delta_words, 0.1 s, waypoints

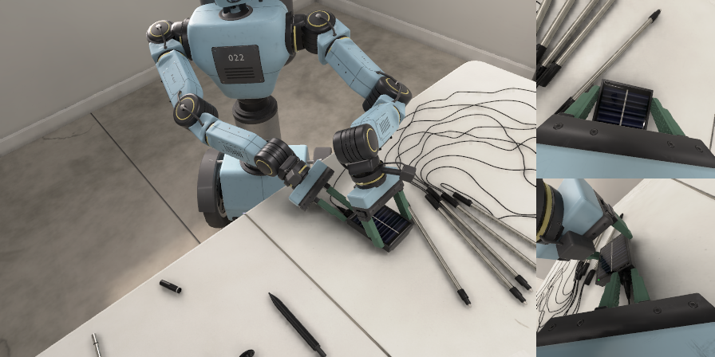R 86 745 579, 74 39 -54, -67 41 -62, 20. L 176 737 520, 34 86 -37, -73 -1 -68, 87. Camera 767, -9 73 68, 99 12 0

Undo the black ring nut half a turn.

R right 1 tipnear 2 tipleft 3 close 10 L near 1 tipaway 0 close 12
